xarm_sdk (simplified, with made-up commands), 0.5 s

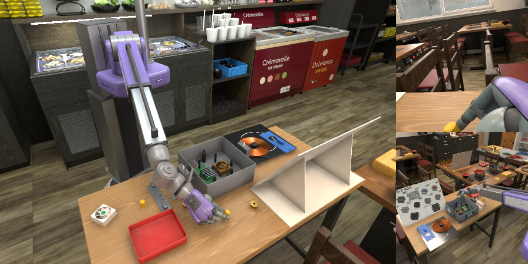R 866 -203 28, 36 64 -68, 90 -42 9, 0, tips 15 35 121, 16 63 122, 7 32 70, -8 28 64, -17 31 56. Base. Camera 1161 -621 668, -59 60 -54, 71 70 0
arm.set_servo_cartesian([865.9, -203.1, 28.4, 172.5, -46.8, 70.6])
arm.set_gripper_position(0)
arm.move_thumb(15.0, 34.9, 120.7)
arm.move_index(16.1, 62.5, 122.2)
arm.move_middle(6.7, 32.1, 69.8)
arm.move_ring(-7.8, 28.4, 64.1)
arm.move_little(-17.0, 31.2, 56.5)
base.move(0.0, 0.0, 0.0)

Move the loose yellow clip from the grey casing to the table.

arm.set_servo_cartesian([866.1, -203.0, 20.4, 174.0, -45.8, 69.5])
arm.move_thumb(16.0, 37.7, 119.9)
arm.move_index(16.1, 59.8, 121.6)
arm.move_middle(6.7, 33.1, 72.7)
arm.move_ring(-8.3, 29.5, 64.6)
arm.move_little(-16.0, 31.2, 58.5)
